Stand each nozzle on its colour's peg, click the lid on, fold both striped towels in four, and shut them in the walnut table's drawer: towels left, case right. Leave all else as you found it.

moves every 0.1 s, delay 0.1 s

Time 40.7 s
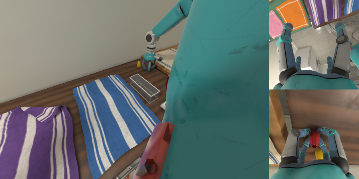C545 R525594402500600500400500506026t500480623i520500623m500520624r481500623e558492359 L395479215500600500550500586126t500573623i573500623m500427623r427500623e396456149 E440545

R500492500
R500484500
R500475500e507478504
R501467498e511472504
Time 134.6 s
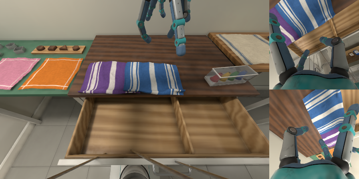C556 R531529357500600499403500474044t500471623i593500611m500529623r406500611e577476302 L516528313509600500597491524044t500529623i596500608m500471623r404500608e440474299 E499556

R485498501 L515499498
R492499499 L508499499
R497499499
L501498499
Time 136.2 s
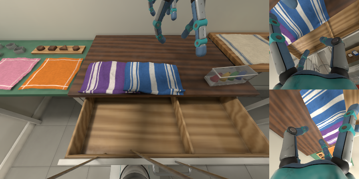C556 R524529359500600500403500476044t500471623i593500611m500529623r406500611e570475303 L524528313509600500597491524044t500529623i596500608m500471623r404500608e448473298 E499556

R500517499e498525499 L500516499e500513501
R500522499e497528499 L500521499e500517501
R500523499e497528499 L500523499e500518500
R500520498e498525499 L500521499e500518501
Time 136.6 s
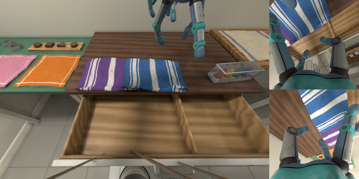C556 R524530358500600500403500476044t500471623i593500611m500529623r406500611e569477302 L524530312509600500597491524044t500529623i596500608m500471623r404500608e448471298 E499556

R500517498e499522500 L500517499e499516501
R500515499e499521500 L500515499e499516501
R500517499e498522500 L500517499e499517501
R500517499e498521500 L500517499e500517501
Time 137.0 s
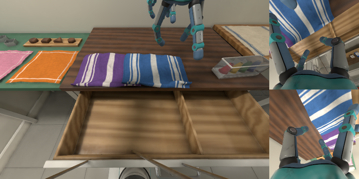C556 R524530358500600500403500476044t500471623i593500611m500529623r406500611e568479302 L524530313509600500597491523044t500529623i596500608m500471623r404500608e448471298 E499556

R500515499e499519500 L500515499e499516501
R500515499e499519500 L500515499e499515501
R500516499e499520500 L500516499e499516501
R500517499e499521500 L500517499e500517501
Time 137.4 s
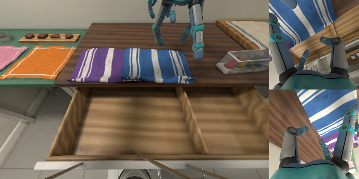C556 R524530358500600500403500476044t500471623i593500611m500529623r406500611e568481302 L524530312509600500597491524044t500529623i596500608m500471623r404500608e448470298 E499556

R500516499e499521500 L500516499e500517501
R500516498e499521500 L500516499e500516501
R500514498e499519500 L500515499e499515501
R500514499e498518500 L500514499e500514501
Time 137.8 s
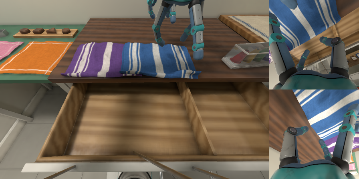C556 R524530358500600500403500476044t500471623i593500611m500529623r406500611e568482301 L524530312509600500597491524044t500529623i596500608m500471623r404500608e448469298 E499556

R500513499e498517501 L500513499e500513501
R500513499e499517501 L500513499e499513501
R500513499e499518501 L500513499e499513502
R500510499e499519501 L500510499e499512502
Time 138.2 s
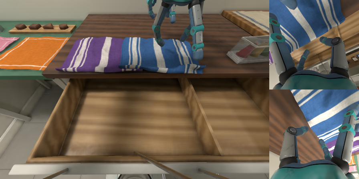C556 R524530358500600500403500476044t500471623i593500611m500529623r406500611e568483301 L524530312509600500597491524044t500529623i596500608m500471623r404500608e448469299 E499556

R500504499e499514501 L500505499e499507502
hold
L500498499
hold
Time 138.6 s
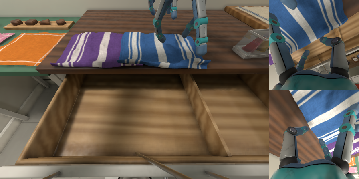C556 R524528358500600500403500476044t500471623i593500611m500529623r406500611e567484301 L524528312509600500597491524044t500529623i596500608m500471623r404500608e448467299 E499556

hold
R501503499t500499500m500501500 L500503500t500502500m500498500
R500507497t500490500m500510500 L500507502500500501500t500504500m500496500
R501516495500501500500t500488500m500512500 L500516505501501504500
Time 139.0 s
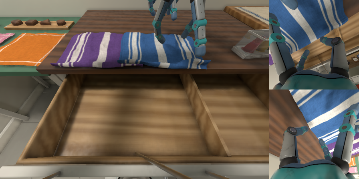C556 R524529358500600500403500476045t500470623i593500611m500529623r406500611e568484301 L524529313509600500597491524046t500530623i596500608m500470623r404500608e448467299 E499556

R501525493499502500500 L499525507501502505500
R501530493 L499530508500502505500
R500531494500501500500 L499530507500501505500
R500527495r497500497 L500526504
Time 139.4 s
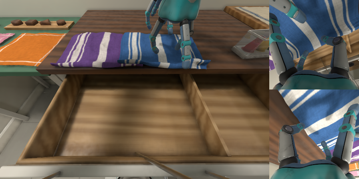C556 R524540356500600499402500478067t500459623i593500611m500540623r406500611e568490300 L523540316502600500598498521052t500533623i596500608m500467623r404500608e452472297 E499556

R501521497500501500500 L500520501
R500514499 L499514499
R499509499 L500509499
R500505499 L501505499
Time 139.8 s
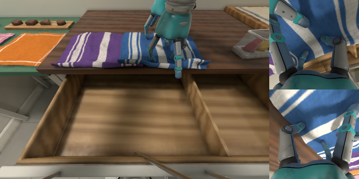C556 R524548355500600499402500479068t500459623i593500611m500541623r406500611e568494298 L523548317500600500598500521052t500532623i596500608m500467623r404500608e456477296 E499556

Rt500501500
L500505499
Lm500501501
Lm500500501
Lt500496499i498500502m500506499r502500502
Rt500505500i503500497m500496500r498500498 Lt500491497i495500504m500513497r503500503
Rm500495500 Lt500481493i495500504m500526490r505500504
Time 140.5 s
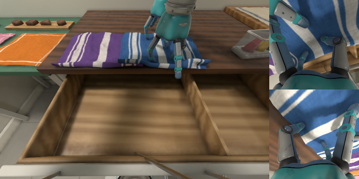C556 R524549356501600500402501479068t500459623i593500611m500540623r406500611e567495298 L523548317500600501598499521051t500532623i596500609m500467622r404500608e456478296 E499556

Lt500473487i495500504m500536481r505500504
Rt500505500m500495500 Lt500476487i495500504m500531480r505500504
Lt500483492i495500504m500521488r505500504
Rt500505500m500496500 Li494500504m500514494r506500504
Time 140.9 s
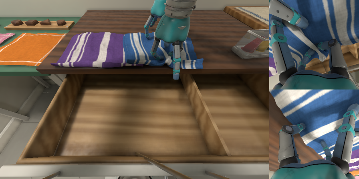C556 R524549355501600500402501479062t500461623i593500611m500537623r407500611e567494298 L523550317501600500598499521000t500509614i590500613m500496610r409500613e456478295 E499556

Rm500496500 Lt500486493i494500504m500516492r506500504
Rt500505500m500496500 Lt500481490i494500504m500520488r506500504
Rm500496500 Lt500479488i494500503m500521486r506500503
Rt500504500m500496500 Lt500478486i495500503m500523484r506500503
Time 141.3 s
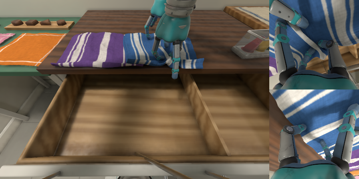C556 R524549356501600500402501479057t500464623i593500611m500535623r407500611e567494298 L523549317501600500598499521000t500510618i584500617m500496614r416500618e456478296 E499556

Rt500504500m500501500 Lt500476484i495500502m500525481
Rt500504500 Lt500475483i495500503m500526479r505500502
Rt500504500 Lt500475482m500527478
R500505498t500504500 Lt500475481i496500502m500528476
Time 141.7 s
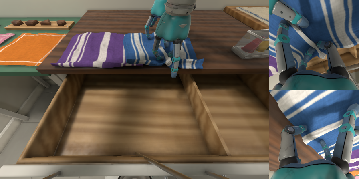C556 R524549356501600500402501479054t500467623i593500611m500534623r407500611e567494298 L523549317501600501598499521000t500508621i580500620m500495617r422500621e456478296 E499556

Rt500504500 Li498500501m500529475
Rt500504499i503500497m500493499
Rt500516494i501500499m500476492r499500499 Lt500476480i498500501m500530474
Rt500526487i499500501m500462481r502500502
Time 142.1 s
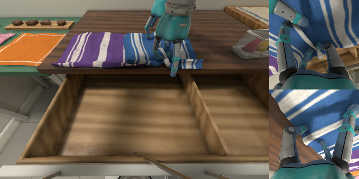C556 R524549356501600500402501479051t500469622i593500611m500534622r407500611e567495298 L523549317501600501598499521000t500507621i578500621m500494618r425500621e456478296 E499556

R500503499t500527486i496500503m500463478r504500504
Rt500519491i495500503m500475485r505500504 Li499500500
Rt500512496i495500504m500486494r505500504
Rt500513495i494500504m500484492r505500503
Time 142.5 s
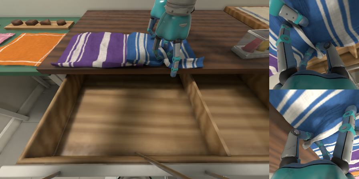C556 R524550355500600499402500479001t500491614i589500615m500505611r411500614e567495298 L523549317501600501598499521000t500507621i577500621m500494618r425500621e456478296 E499556

Rt500515491i494500504m500482488r503500502 Li498500501
Rt500518489i496500502m500479486r502500501
Rt500520487i497500502m500478484r504500502
Rt500521487i497500501m500477483
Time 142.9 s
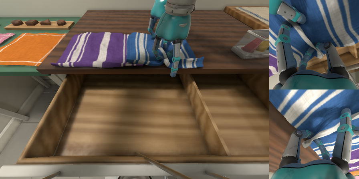C556 R524550355500600499402500479000t500491618i583500619m500505614r415500617e567495298 L523549317501600501598499521000t500507621i577500621m500494618r425500621e456478296 E499556

R500499500t500523485i497500502m500475481r504500502 L499501499
R500496499t500523484i498500501m500474480r504500502 L499498499
R500489499t500524483i497500501m500472478r504500502 L500490500
R501478499t500525481i499500500m500471476r504500502 L500479500
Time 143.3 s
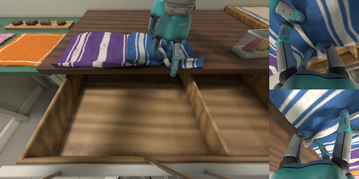C556 R524549355500600499402500479000t500492621i580500620m500506617r420500620e568495298 L523548317501600500598499521000t500507621i577500621m500494618r425500621e456477296 E499556

R500469499t500525480i498500501m500471474 L500470500
R500467498t500526479i497500501m500470473r502500501 L500468500
R500472498 L500473500
R500482499 L500483500
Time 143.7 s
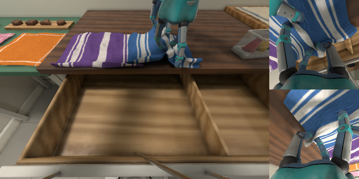C556 R524538355500600499402500479000t500493622i577500621m500506619r423500622e570491299 L523538317501600500598499521000t500507621i576500622m500495618r425500622e454471297 E499556

R500490499m500469472r501500500 L500491499
L500496499
hold
hold
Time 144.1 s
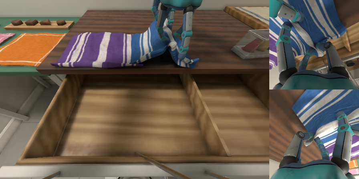C556 R524533354500600499402500479000t500493622i575500622m500506619r425500622e570489300 L523533317501600500598499521000t500507621i576500622m500495618r425500622e454469297 E499556

hold
R500496499 L499496499500501501500
R500491497500501500500 L497491498500502501500
R501481494501504500500 L493481495500504500500
R502472491501507500500 L488471493500507500500
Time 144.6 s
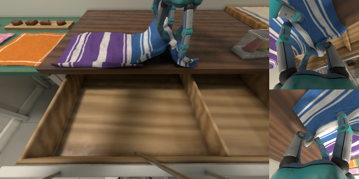C556 R524532354500600499402500480000t500493622i575500622m500506619r425500622e570489300 L522532317500600500598500520000t500507621i576500622m500495618r425500622e454468298 E499556

R503464487500511500500e515483504 L483463492500511500500
R503460483500515500500e520474506 L479461490500515500500
R503465478500521499500e523473504 L474466489500521500500
R503474472500527499500e524478501 L470475488500527501500
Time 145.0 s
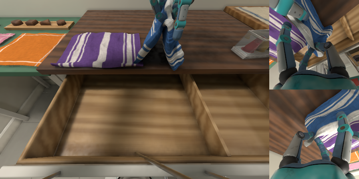C556 R525518349500600500400500495000t500493622i575500622m500506619r425500622e577482302 L516518314500600500600500504000t500507621i576500622m500495618r425500622e445460300 E499556

R502482468500531500500e525480499 L468482489500531501500
R501488464500533500500e524479498 L468488489499533500500
R498492461499535500500e522478497 L469493490499534500500
R496496459499535500500e518477497 L469496491500534500500
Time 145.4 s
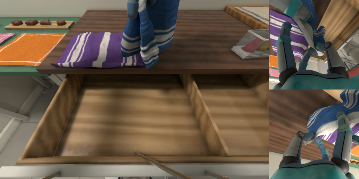C556 R526510336500600501407500538000t500493622i575500622m500506619r425500622e587473302 L502510309500600500592501461000t500507621i576500622m500495618r425500622e430455301 E499556

R493499456500534501500e513488497 L470499491500533500500
R490502454500532501500 L472502489500531501500
R487507454501529501500 L473506485502528502500
R484511455503525502500 L475511483503525502500
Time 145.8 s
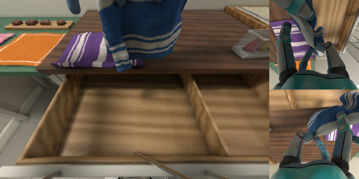C556 R523510317500600501437499577000t500493622i575500622m500506619r425500622e593467301 L490510305499600501563501422000t500507621i576500622m500495618r425500622e418455300 E499556

R484518460505520503500 L479518483505520503500
R487526467508516504500 L484526485508515504500
R492536479512510506500 L490537490513509505500
R496545489516505507500 L495545494516505506500
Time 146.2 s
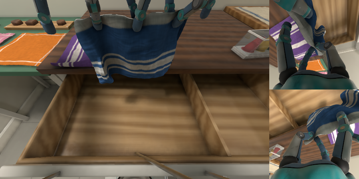C556 R517519301497599510463490592000t500493622i575500622m500506619r425500622e590474301 L480518299496599510536511407000t500507621i576500622m500495618r425500622e411458299 E499556

R499550496517502507500 L499549497517502506500
R500550499517501506500 L501550498516500506500
R500547499513501504500e505538484 L501547499513500504500
R500542498509500503500 L500543498509500502500
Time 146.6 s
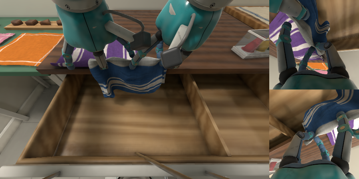C556 R516540299489594533469465589000t500493622i575500622m500506619r425500622e592488296 L479539298488594533530535411000t500507621i576500622m500495619r425500622e419469300 E499556

R499536494503500501500 L499537494503500501500
R499531489498500499500 L499531488497500499500
R499525480492500498500 L500525478492500497500
R500522470487500496500 L499522470488500496500
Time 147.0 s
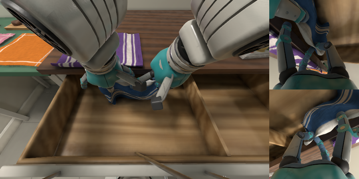C556 R516557296487592538470460587000t500493622i575500622m500506619r425500622e592501291 L479556296486591538529540413000t500507621i576500622m500495619r425500622e423481299 E499556

R500520465485500495500 L499520464485500495500
R499521463484500494500e488514495 L499520462483500494500
R499522464483500494500 L499521464482500494500
R499523467483500494500 L499523467483500494500
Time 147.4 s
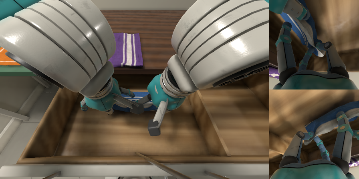C556 R516567282494598518468481593000t500493622i575500622m500506619r425500622e589507288 L479566282493598518532519407000t500507621i576500622m500495619r425500622e419489296 E499556

R499522471483500495500 L499522472484500494500
R499520475484500495500 L499520476484500495500
R499517481487500496500 L499517481486500496500
R500513486490500497500 L499513485489500496500
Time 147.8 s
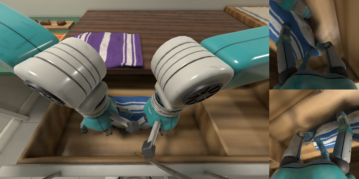C556 R516577269502600493468507594000t500493622i575500622m500506619r425500622e585514284 L479576269502600494532493406000t500508622i576500622m500495618r425500622e413497292 E499556

R500508491493500498500 L499508491493500497500
R500503495496500499500 L500504495t500475479
R500500498 L500501498499500500500
hold
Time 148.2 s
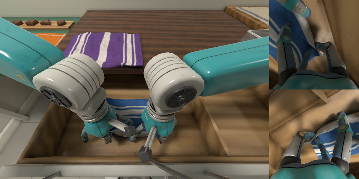C556 R516581264506598482468519593000t500493622i575500622m500506619r425500622e583516283 L478581264506598483532482407000t500508622i576500622m500495618r425500622e411500289 E499556

hold
R500499500
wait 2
R500499500
hold
R500499500
hold
R500499500
hold
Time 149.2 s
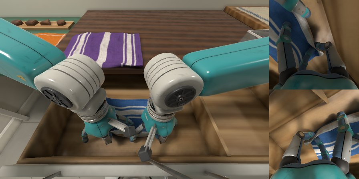C556 R516581264506598482468519593000t500493622i575500622m500506619r425500622e583516283 L478581264506598482532481407000t500508622i576500622m500496618r425500622e411500289 E499556

Rt500523482i502500499m500472476r498500499 Lt500477482i502500499m500526478r498500499
Rt500511492i509500495m500486490r491500495 Lt500489492i510500495m500512492r490500495
Rt500495499i517500490m500505501r485500492 Lt500505499i517500490m500493502r487500493
Rt500489501m500513504r484500490 Lt500511502i515500490m500486505r483500489
Rt500488502i511500493m500515505r487500491 Lt500511502i511500491m500483506r487500491
